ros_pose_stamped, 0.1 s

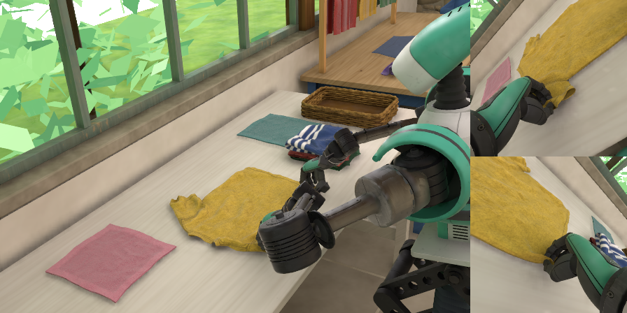R 455 -157 14, 0 0 -100, 99 -11 0, 1, tips 17 45 119, 21 60 123, 4 61 123, -12 63 122, -28 65 109. L 416 139 14, 0 -1 -100, -99 11 0, 1, tips 17 -46 118, 21 -61 123, 4 -63 123, -13 -65 122, -28 -67 109. Base. Camera -167 1159 880, 51 -73 -45, -84 -54 -7
right_pose: {position: {x: 0.4547, y: -0.1568, z: 0.0138}, orientation: {x: 0.745, y: 0.667, z: -0.003, w: 0.000}}
right_gripper: {position: 0.0011}
right_thumb: {thumb_x: 0.0167, thumb_y: 0.0445, thumb_z: 0.1188}
right_index: {index_x: 0.0207, index_y: 0.0600, index_z: 0.1230}
right_middle: {middle_x: 0.0041, middle_y: 0.0612, middle_z: 0.1232}
right_ring: {ring_x: -0.0122, ring_y: 0.0625, ring_z: 0.1218}
right_little: {little_x: -0.0277, little_y: 0.0646, little_z: 0.1093}
left_pose: {position: {x: 0.4164, y: 0.1385, z: 0.0136}, orientation: {x: 0.667, y: -0.745, z: 0.003, w: 0.002}}
left_gripper: {position: 0.0011}
left_thumb: {thumb_x: 0.0165, thumb_y: -0.0460, thumb_z: 0.1183}
left_index: {index_x: 0.0209, index_y: -0.0614, index_z: 0.1228}
left_middle: {middle_x: 0.0039, middle_y: -0.0629, middle_z: 0.1229}
left_ring: {ring_x: -0.0125, ring_y: -0.0650, ring_z: 0.1217}
left_little: {little_x: -0.0280, little_y: -0.0673, little_z: 0.1093}
base: {forward: 0.0000, left: 0.0000, turn_left: 0.000}

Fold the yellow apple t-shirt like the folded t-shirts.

right_pose: {position: {x: 0.4580, y: -0.1576, z: 0.0125}, orientation: {x: 0.745, y: 0.667, z: -0.004, w: 0.000}}
right_gripper: {position: 0.0000}
right_thumb: {thumb_x: 0.0177, thumb_y: 0.0564, thumb_z: 0.1144}
right_index: {index_x: 0.0206, index_y: 0.0509, index_z: 0.1205}
right_middle: {middle_x: 0.0041, middle_y: 0.0569, middle_z: 0.1222}
right_ring: {ring_x: -0.0122, ring_y: 0.0609, ring_z: 0.1218}
right_little: {little_x: -0.0277, little_y: 0.0622, little_z: 0.1093}
left_pose: {position: {x: 0.4192, y: 0.1380, z: 0.0134}, orientation: {x: 0.667, y: -0.745, z: 0.004, w: 0.002}}
left_gripper: {position: 0.0000}
left_thumb: {thumb_x: 0.0179, thumb_y: -0.0557, thumb_z: 0.1139}
left_index: {index_x: 0.0204, index_y: -0.0529, index_z: 0.1208}
left_middle: {middle_x: 0.0039, middle_y: -0.0590, middle_z: 0.1224}
left_ring: {ring_x: -0.0125, ring_y: -0.0620, ring_z: 0.1217}
left_little: {little_x: -0.0280, little_y: -0.0643, little_z: 0.1093}
base: {forward: 0.0000, left: -0.0001, turn_left: 0.000}
